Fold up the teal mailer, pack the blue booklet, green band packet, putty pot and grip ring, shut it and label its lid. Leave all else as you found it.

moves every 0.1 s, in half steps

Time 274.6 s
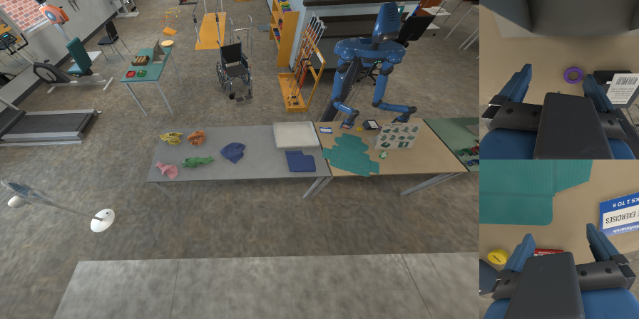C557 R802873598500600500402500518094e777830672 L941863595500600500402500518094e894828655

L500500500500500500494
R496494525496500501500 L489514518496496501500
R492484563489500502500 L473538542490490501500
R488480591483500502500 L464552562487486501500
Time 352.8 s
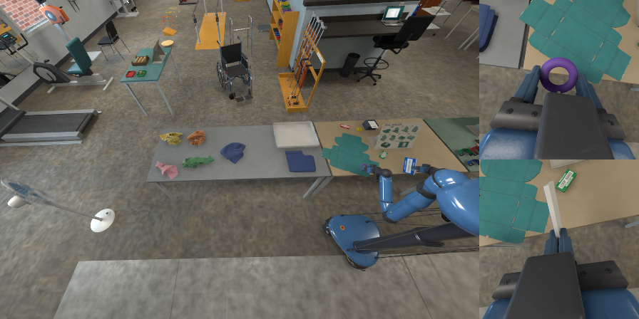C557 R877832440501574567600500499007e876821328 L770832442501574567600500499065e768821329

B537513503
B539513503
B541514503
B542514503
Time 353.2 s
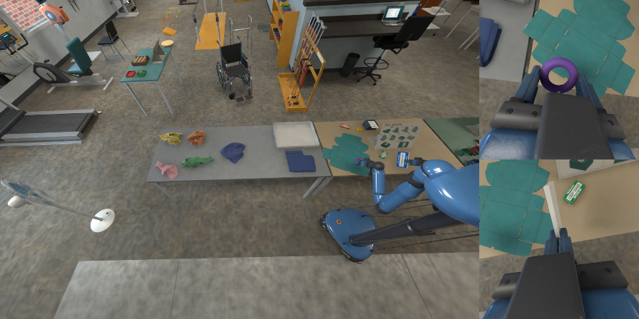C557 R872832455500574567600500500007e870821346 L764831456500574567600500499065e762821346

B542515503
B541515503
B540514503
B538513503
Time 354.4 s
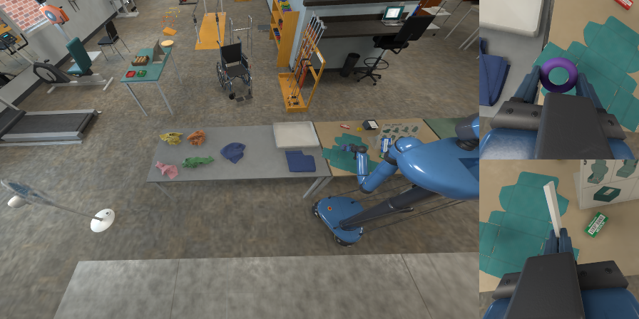C557 R854832499499575567600500502007e856821386 L747832497499574567600500502065e748821384

hold
hold
hold
hold
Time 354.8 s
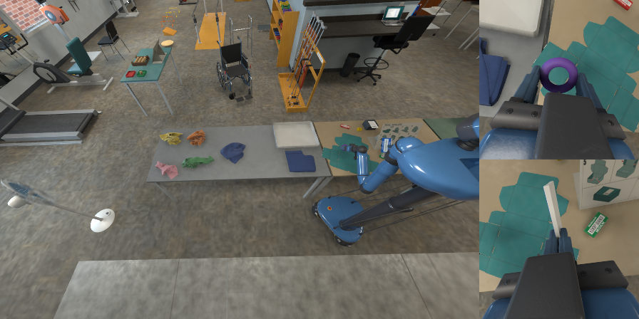C557 R855832498499574567600500502007e856821386 L747831497499574567600501502065e748821384

hold
hold
hold
hold
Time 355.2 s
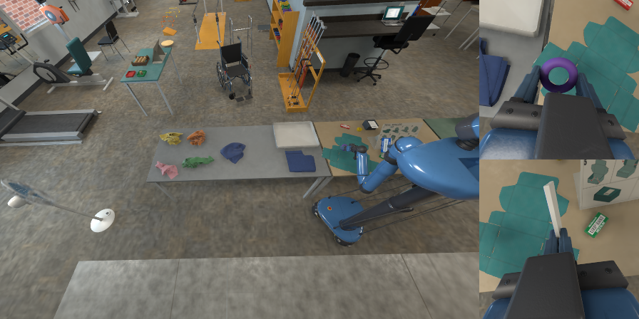C557 R855832499499575567600500502007e856821386 L747832497499574567600500502065e748821384

R500502494479500500500 L479528476487502501500
R501506489456500499500 L456560456474506501500
R506506486452502500500 L447572453472506501500
R518504481457504500500 L447572453470504503500
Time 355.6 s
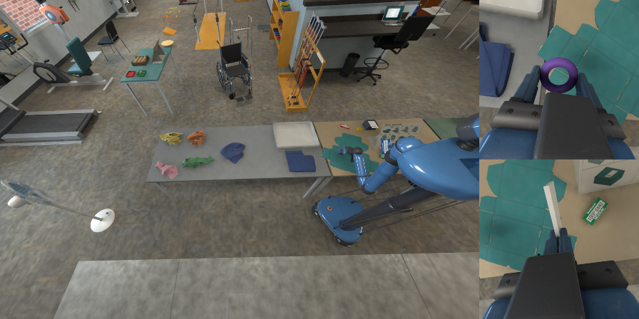C557 R855833496499588547600500501007e856822400 L740842490500583556600501498065e751820383

R541502471471506504500 L448570450469506501500
R566500460487510506500 L449566449469506501500
R582498451498514507500 L451564448470506503500
R591496446505516506500 L449564446471506504500
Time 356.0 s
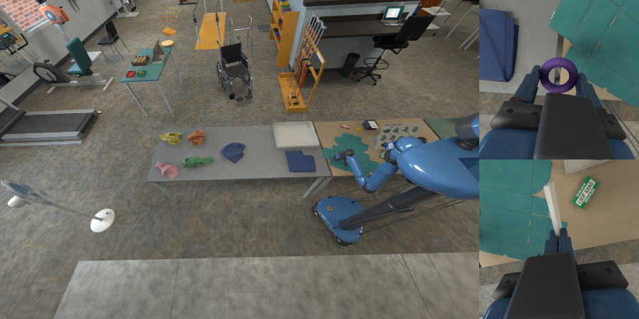C557 R868833489498593535600505494007e856822402 L728857479502594535600501493065e754820385

R595498447507518505500 L446566449470504503500
R594500449507518505500 L446566452469504504500
R592500450507518505500 L447566453469506504500
R593498452507518505500 L452562455470506503500
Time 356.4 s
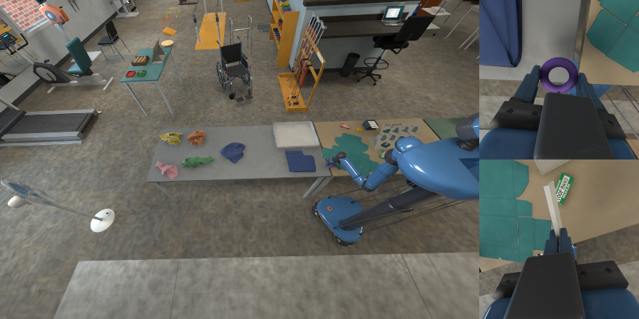C557 R888833477498591541598510482007e851822397 L717872468501599513599500489065e754821390

R595500450507518507500 L471536470
R592502450507518507500 L491510490494500502500
R582512454509520510500 L500498497499500501500
R570524462512524516500
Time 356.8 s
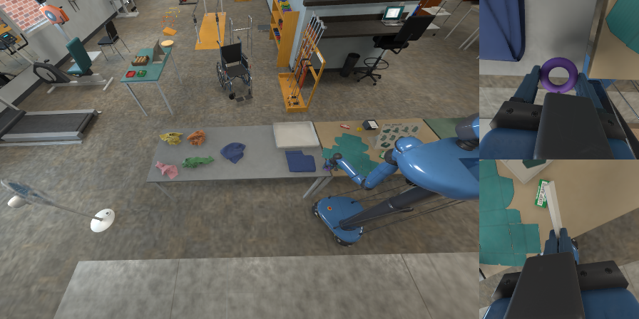C557 R905833468498589546594517471007e851822401 L713877464500600505599500487065e754822392

R555540472514530525500
R542552481517534531500 L499500501
R535558485518536532500
R532560485519536534500
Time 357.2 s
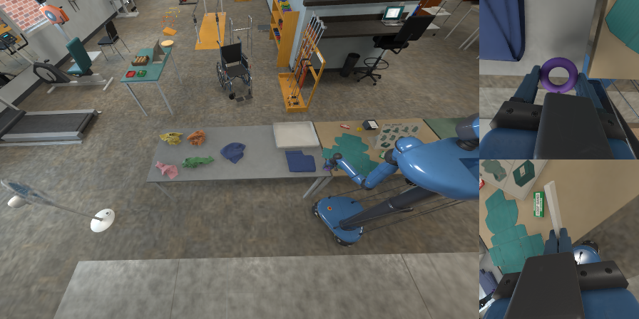C557 R918845462492580559577543452007e851822402 L713877464501600505599500487065e754822392

R532560485519536534500
R534560484518536532500
R535560485518536532500
R535558485519536534500
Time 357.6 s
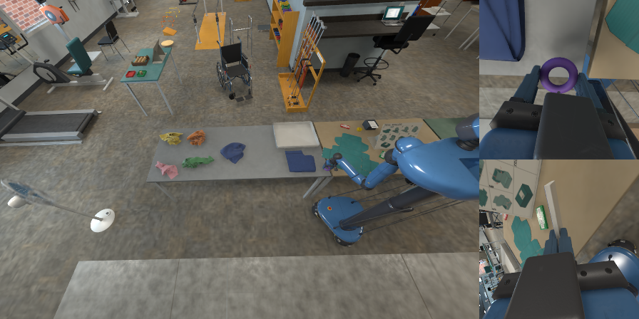C557 R924856459490570571552565444007e852822403 L713877464501600505599500487065e754822392

R536558484519536534500
R536558484519536534500
R536558484518534532500
R534554484517532531500
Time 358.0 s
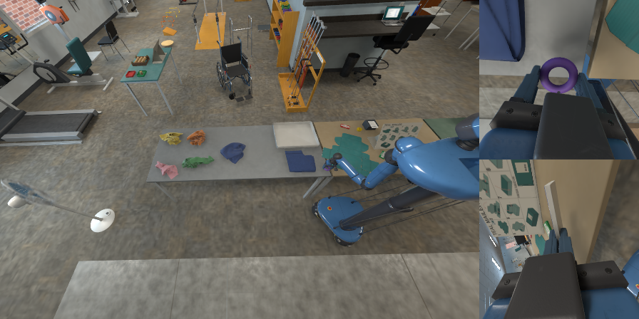C557 R933871455495554584513584447007e858822404 L713877464501600505599500487065e754822392

R520534490510522520500
R507510496
hold
hold
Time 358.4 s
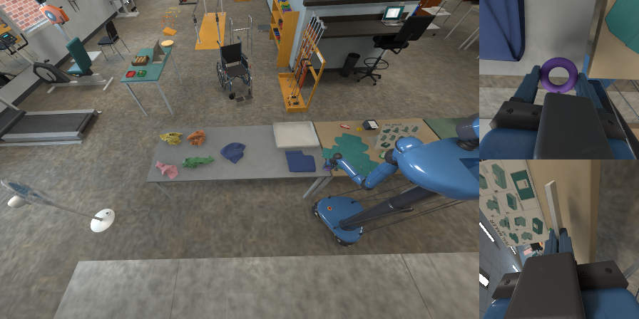C557 R936876454499550587500587450007e860822403 L713877464500600505599500487065e754822392

hold
hold
R499522501 L500528500
R498544504 L500558500
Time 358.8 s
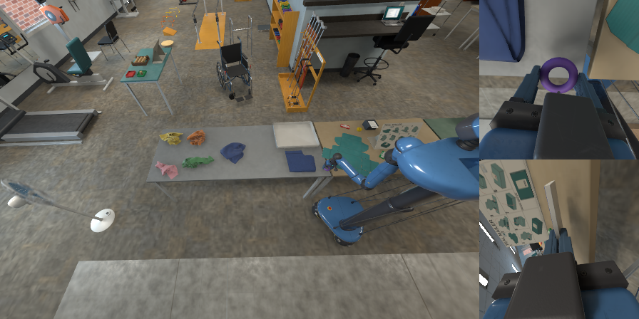C557 R936876454499550587500587450007e861822404 L713877464500600505599500487065e754822393

R498546504 L497564500
R500540503 L497556500
R499534501499500499500 L499546499
R500524500 L500534500
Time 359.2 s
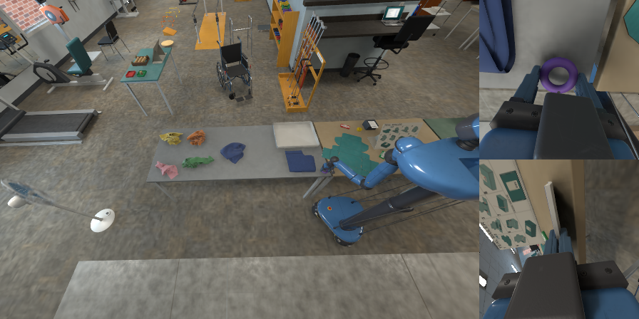C557 R936886455499550587501587450007e865822404 L713891464501600505599500487065e753822393

R499514499 L500518500
hold
hold
hold
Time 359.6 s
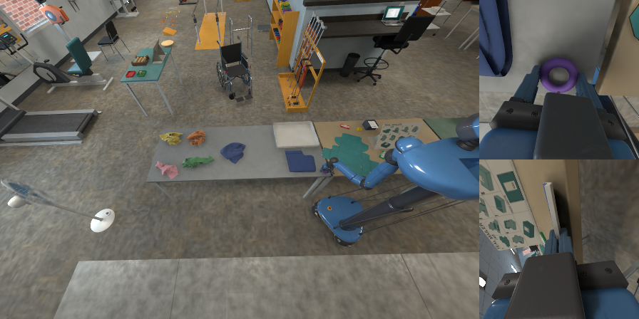C557 R935889455499550587501587450007e865822404 L713894464500600506599500487065e753822394

R500500500500498500540 L501502499499500499521
R500500500500498500540
R500500500500500500540
R500500500499500499540
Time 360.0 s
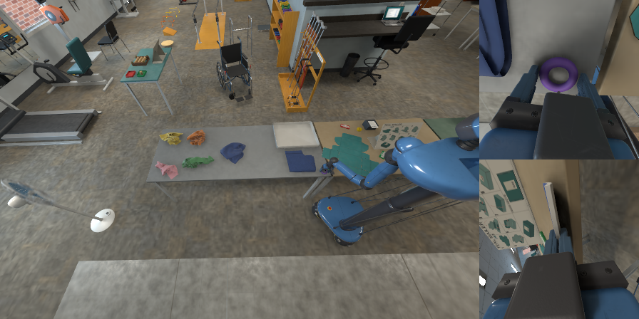C557 R935888455498550587501587450007e866822404 L713894464501600506599500487072e753822394

R500500500499500499538
hold
hold
hold
